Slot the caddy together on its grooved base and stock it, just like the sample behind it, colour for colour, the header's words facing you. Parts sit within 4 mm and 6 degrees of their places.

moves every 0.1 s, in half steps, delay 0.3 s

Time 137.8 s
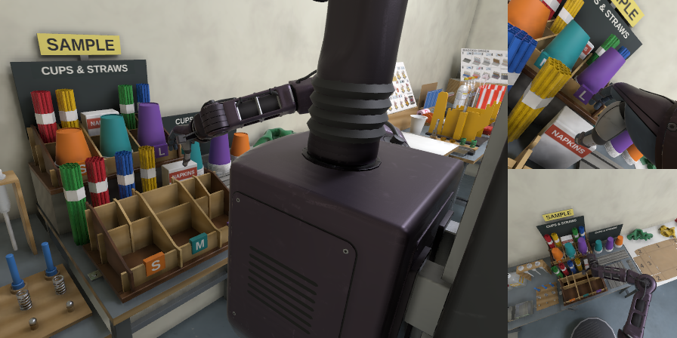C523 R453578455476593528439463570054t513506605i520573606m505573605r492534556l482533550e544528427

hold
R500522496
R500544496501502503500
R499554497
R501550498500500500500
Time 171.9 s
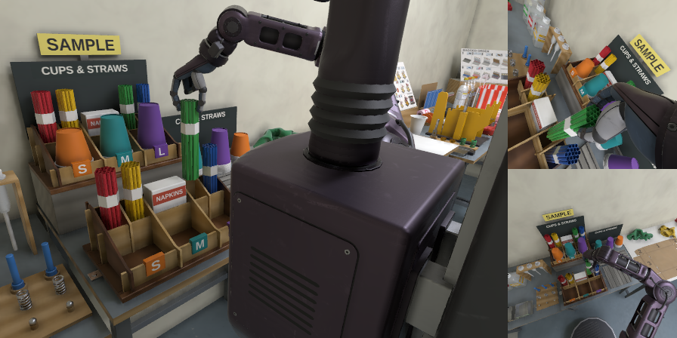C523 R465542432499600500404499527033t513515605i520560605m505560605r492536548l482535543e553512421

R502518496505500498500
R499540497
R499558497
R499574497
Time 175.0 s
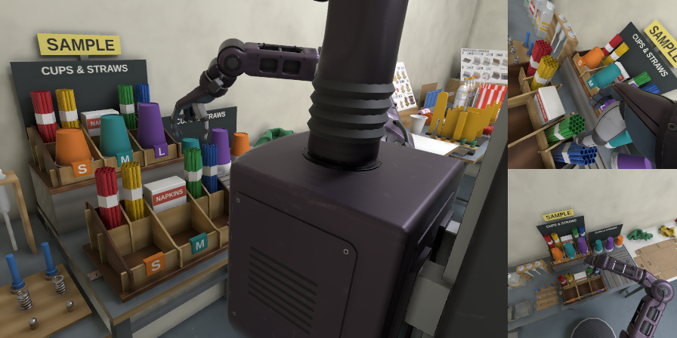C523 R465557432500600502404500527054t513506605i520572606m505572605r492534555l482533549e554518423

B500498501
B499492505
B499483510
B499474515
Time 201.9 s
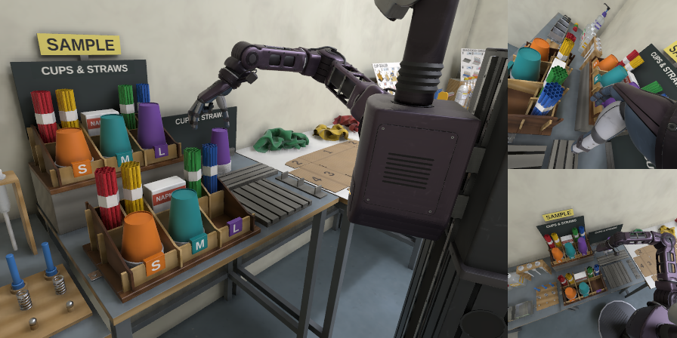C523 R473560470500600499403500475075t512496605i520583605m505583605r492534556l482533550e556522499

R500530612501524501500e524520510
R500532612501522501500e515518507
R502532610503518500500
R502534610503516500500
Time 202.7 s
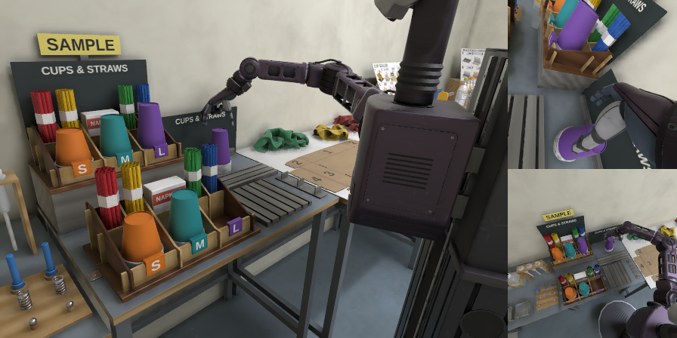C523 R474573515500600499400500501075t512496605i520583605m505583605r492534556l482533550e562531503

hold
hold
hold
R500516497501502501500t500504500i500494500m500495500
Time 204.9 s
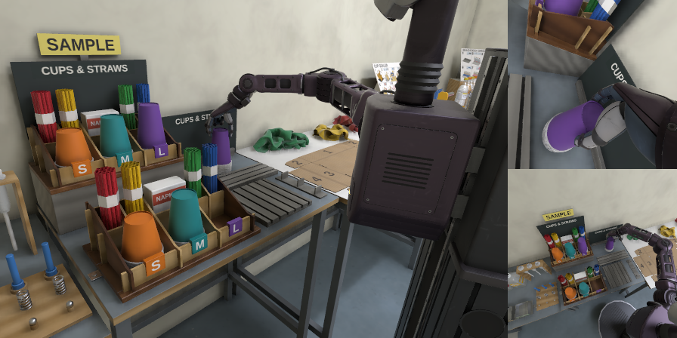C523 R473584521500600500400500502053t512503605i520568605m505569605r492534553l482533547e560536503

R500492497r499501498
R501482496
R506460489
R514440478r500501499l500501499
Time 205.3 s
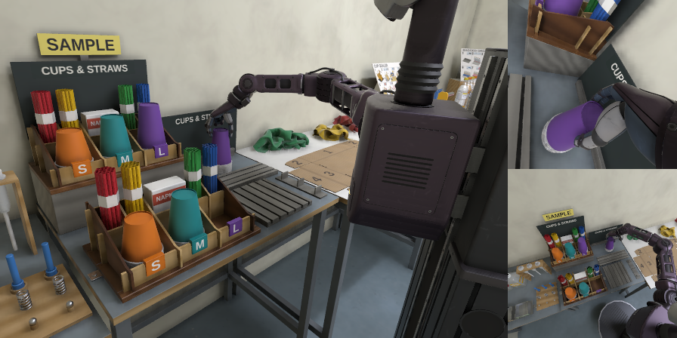C523 R473583521500600500400500502053t513503605i520568606m505569605r492534550l482533545e560536503

R529430455501494499500
R542434434501486499500
R549444416500478500500
R550456406500474500500
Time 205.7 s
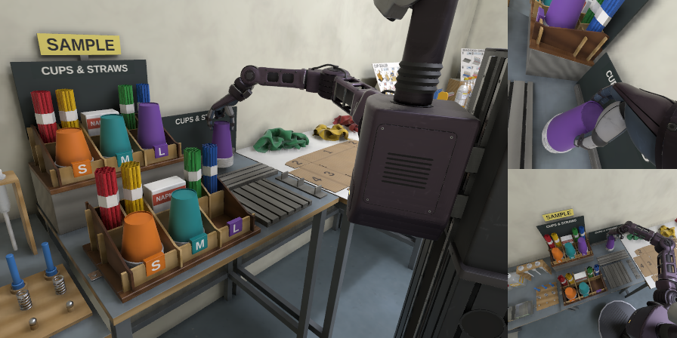C523 R477571515500600501400500499053t513503605i520568606m505569605r492535549l482534544e564532503

R549462399500470500500e541490502
R545468397499466499500
R541468393499464499500
R535470393499462499500
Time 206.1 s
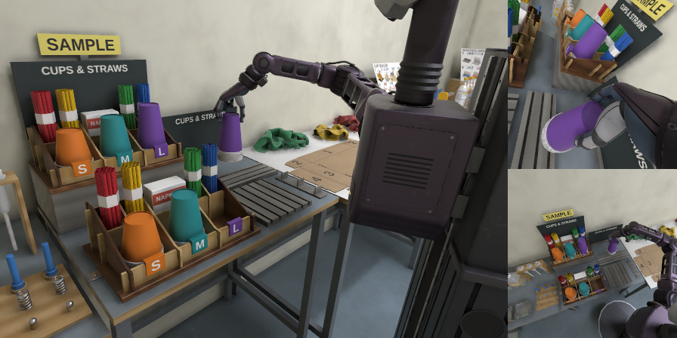C523 R487563496499600501402499481053t513503605i520568606m505569605r492535549l482534544e574531504

R529470393499462499500
R524470390499462499500
R520472386499464499500
R514476386499466499500
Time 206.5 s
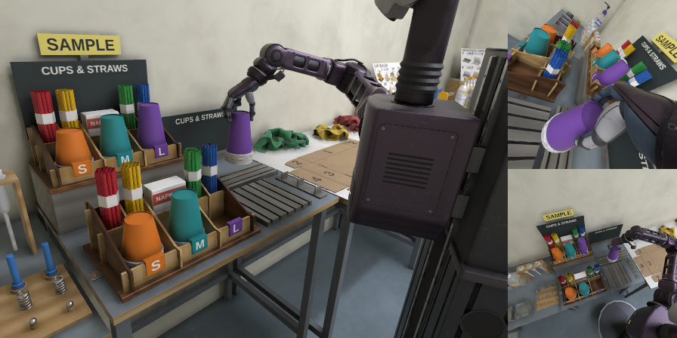C523 R493557475499600501410500457053t513503605i520568606m505569605r492535549l482534544e576529504

R508482386499468499500e456466487
R500488385499472499500e446462482
R488496385500480500500e435460477
R479508387499486501500
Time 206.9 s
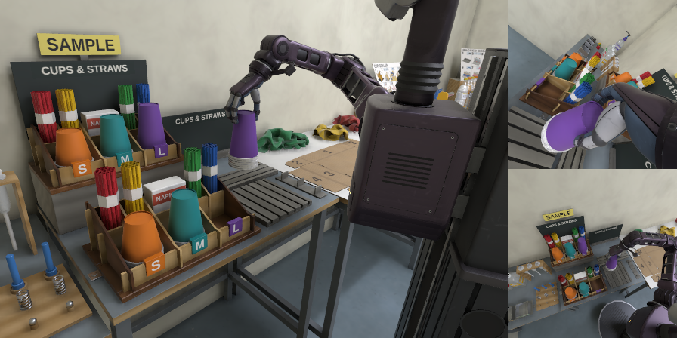C523 R496552455500600501421500439053t513503605i520568606m505569605r492535549l482534544e569524502

R466522394
R459534403
R458538420499500499500e425484461
R464534443
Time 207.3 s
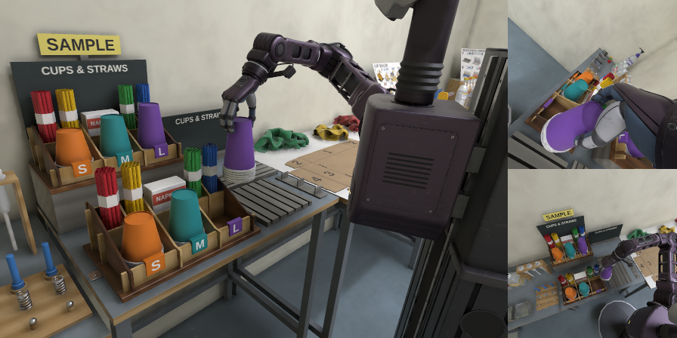C523 R491554433499600501428500431053t513503605i520568606m505569605r492535549l482534544e554516497

R478520469
hold
R500500497
hold
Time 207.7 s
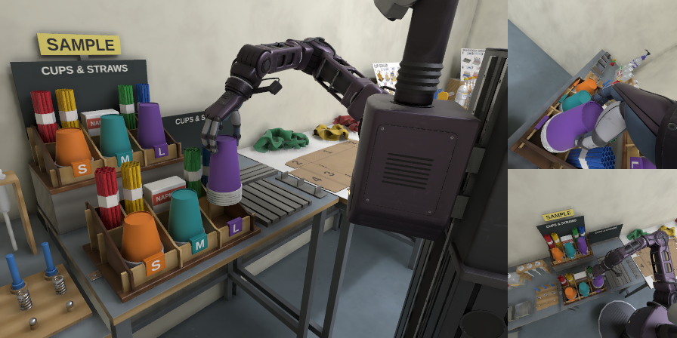C523 R484560420500600501428501431053t513503605i520568606m505569605r492535549l482534544e541514490

hold
R500518500
R499540501499500501500
R499556501
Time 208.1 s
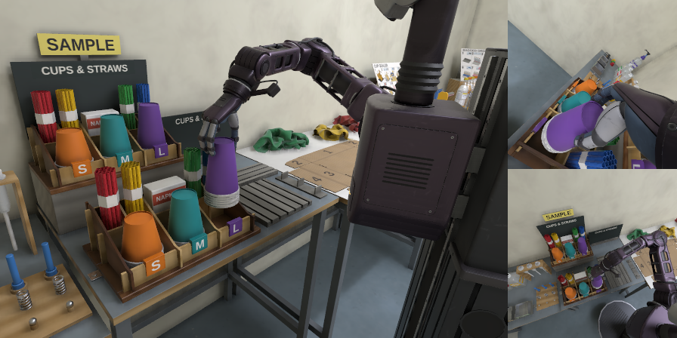C523 R484560420500600500428500431053t513503605i520568606m505569605r492535549l482534544e541514490

R500560500
R500560497
R501556496e490520501
R503544494
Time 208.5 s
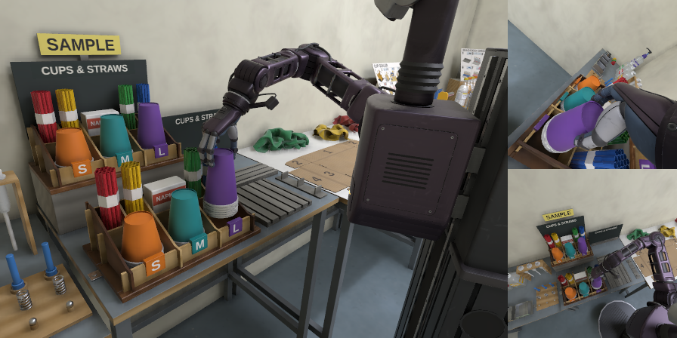C523 R484571421499600500428499431053t513503605i520568606m505569605r492535549l482534544e540520491

R504530496501498501500
R503514497
R501504499
hold
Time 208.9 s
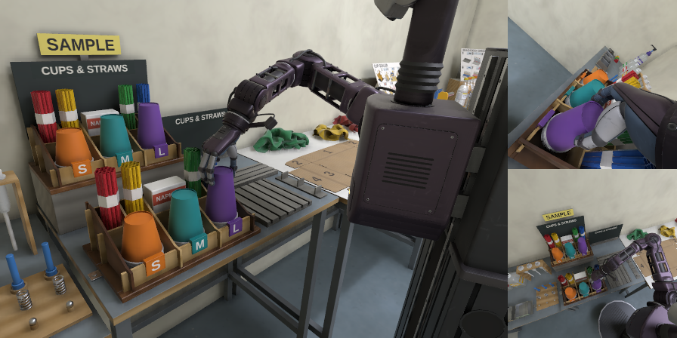C523 R484580421499600500428499430053t513503605i520568606m505569605r492535549l482534544e538523491

hold
Rt501506500i499497499m500498499
R500500497t500502500i500499500m500499500
R500502497t500499500i500501500m500501500
Rt500497500i500503500m500503500
Rt500495500i500505500m500505500
Rt500490499i500513500m500513500r500500502l500500501
Rt500495500
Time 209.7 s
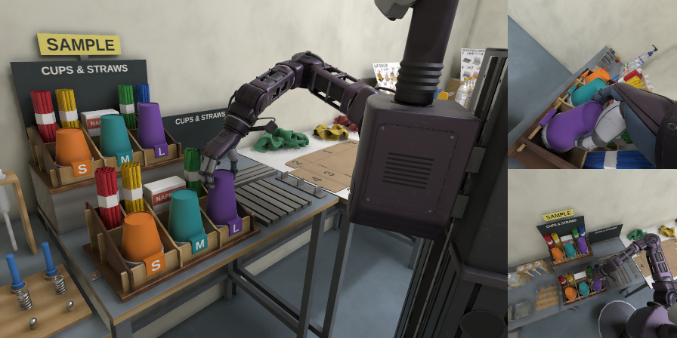C523 R484581421499600500428499430055t513502604i520569605m505570605r492535549l482534544e537524491

Rt500499501r500499505l500499504
hold
R501498499t500502500i500501500r500499504l500499503
Rr500500502l501499502
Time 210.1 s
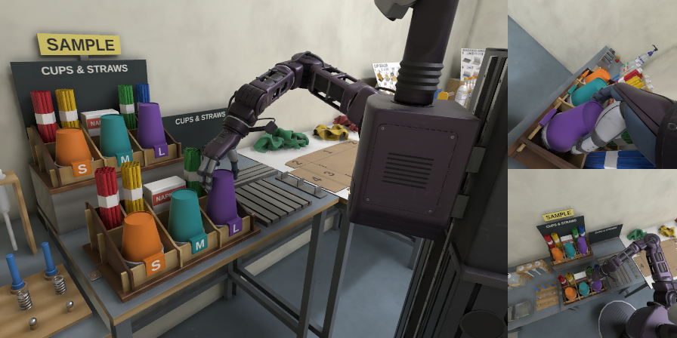C523 R484581421499600500428499430076t513494604i520582605m505582605r492535550l482534545e537524491

R500496497l500500501
R500492497l500500501
R500474497
R501450496
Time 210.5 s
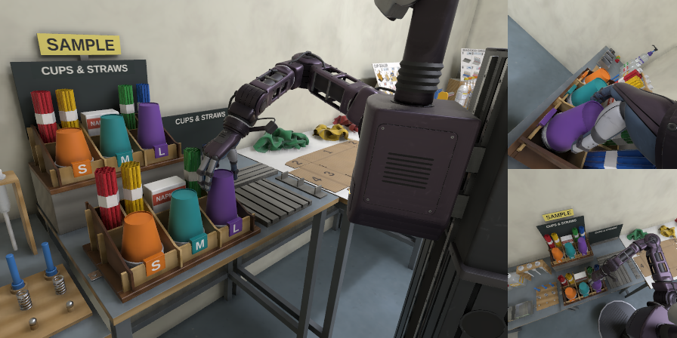C523 R484581421499600500428499430074t513496605i520583605m505583605r492534555l482532549e538524491

R503424492
R503412483
R506426469e500454480
R509454458
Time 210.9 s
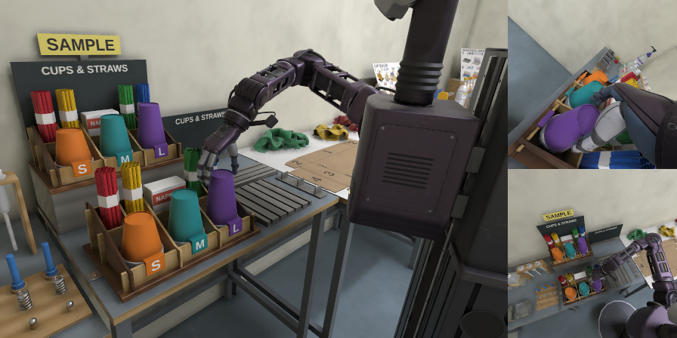C523 R484572420499600500428499430075t513496604i520583605m505583605r492534555l482533550e539519491

R510488456
R509516463
R503538492
R500548520
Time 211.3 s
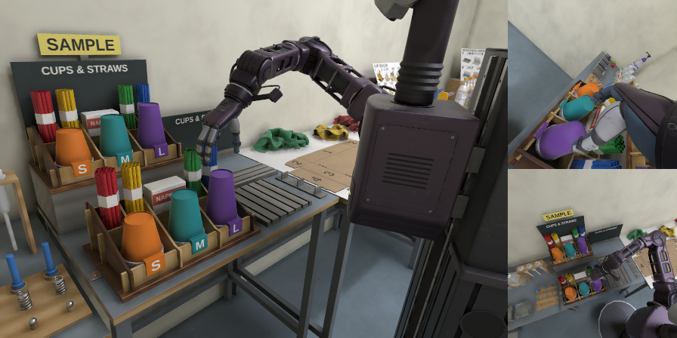C523 R486561413499600500428499430075t513496604i520583605m505583605r492534555l482533550e537512486

R492544544
R488532551
R490516535
hold
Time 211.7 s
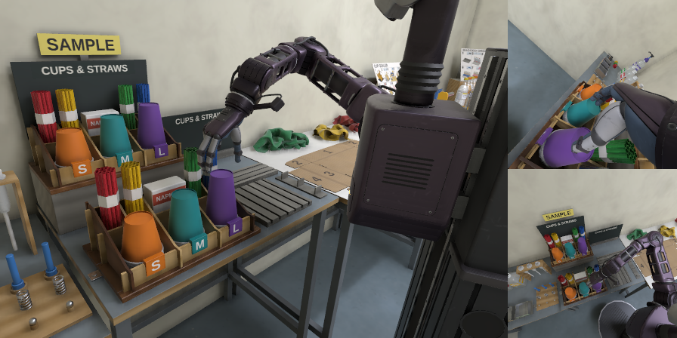C523 R485570416499600500428499430075t513496604i520583605m505583605r492534555l482533550e537517489

hold
hold
hold
hold
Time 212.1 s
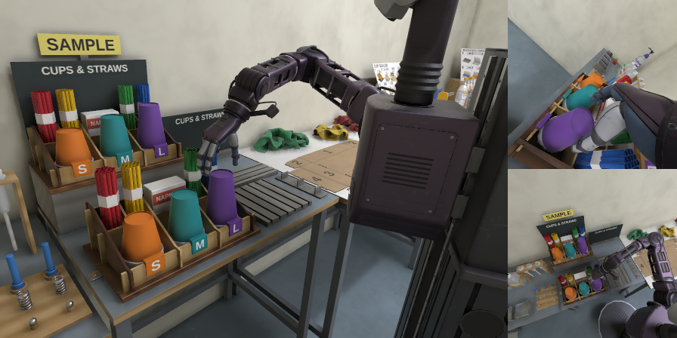C523 R484572421499600500428499430075t513496604i520583605m505583605r492534555l482533550e539520491

Rt500499500i499501500r500500501
Rt500497500i499503500m499502500r500498510l501498504
Rt500495499i498505499m499505500r498510535l501501522
Rt500495499i498504499m498506500r498533545l498521538
Rr497554532l493550532
Rr500540513l494552512
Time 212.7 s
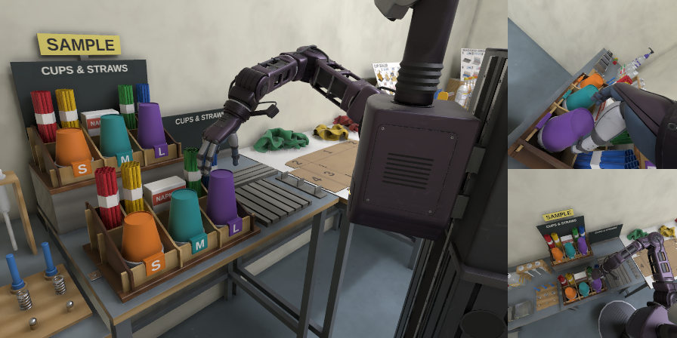C523 R484572421499600500428499430079t512493604i519586605m505584605r492532563l483531553e539519491

Rr501521500l497530497
Rr500511498l500513494
R500496500500502500500t500505501i500495501m500494500r500499498l500494502
R497476511499506501500t500512501i500488501m500488500r500491499l500489504e516486504
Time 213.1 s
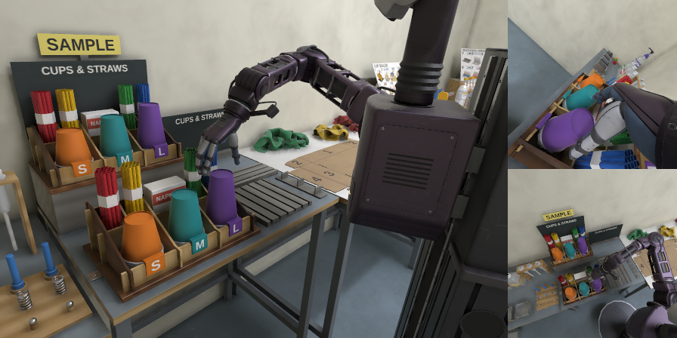C523 R484572421499600500428499430081t512489603i518589604m503589605r490583604l476583589e539519491

R493454527497514506500t500515501i500487501m500488500r500489500l500489503
R487448558497522511500t500512500i500489500m500488500r500488500l500488500
R481456586496528513500t500512500i500490500m500488500r500488500
R478468606494532514500t500512500i500490500m500488500r500489500l500494498
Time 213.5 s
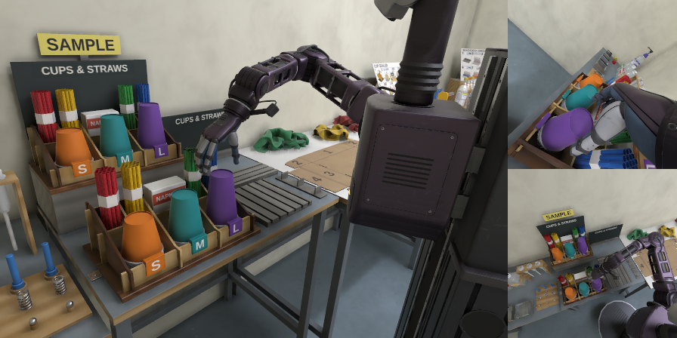C523 R483567423497600499425497434065t513501605i518577606m503579605r490578602l477571593e542517492

R476480607494534517500t500511500i500490500m500489500r500495500
R476488602494536517500t500504500i500499500m500499500r500496500l500501500e561522525
R476492599496536516500t500502500i500496500m500497500r500496500l499500500
R478496597496538516500t500502499i500496499
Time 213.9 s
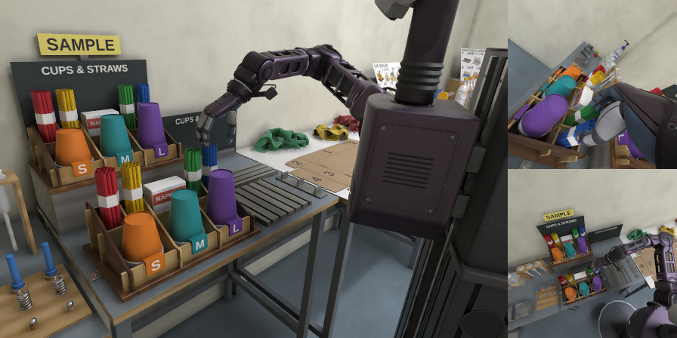C523 R479560443486599497414487451037t513515605i517565606m503564606r490565602l477563591e556521499

R479498593494538517500t500506499i500493499m500496499l500499500
R479500590494536517500t500502500i500498500m500499500
R478500589494536517500t500499500i500501500
R479500587494536517500
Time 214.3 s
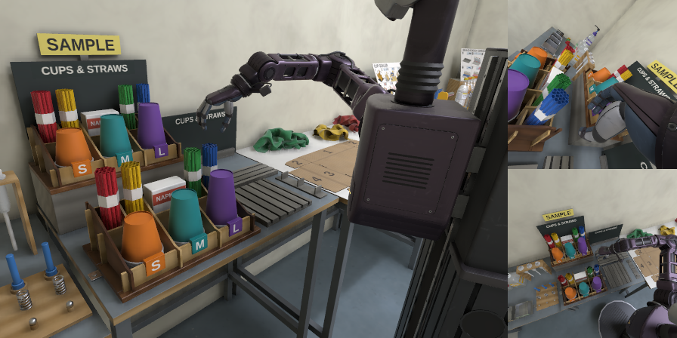C523 R474559464475597498406475476029t513519604i517560605m503561605r490561602l476563591e566526502

R481500589496538518500t500499500
R479500590496538518500e514512503
R478502589494536517500
R476504593494536517500
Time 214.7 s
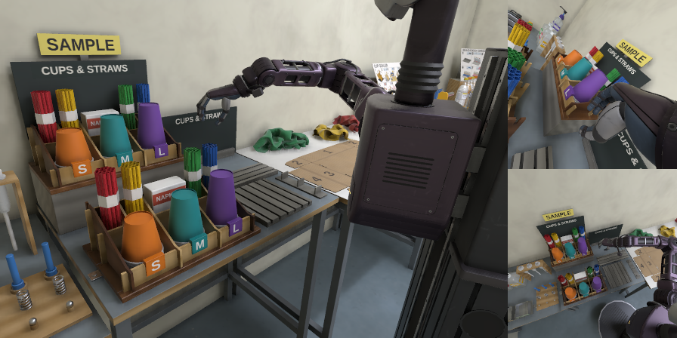C523 R469559483463593502407463502030t512518604i517560605m503561605r490561602l477563591e571531504

R478506595494536517500
R476506599494536517500
R475508603496538516500
R473508607496536516500
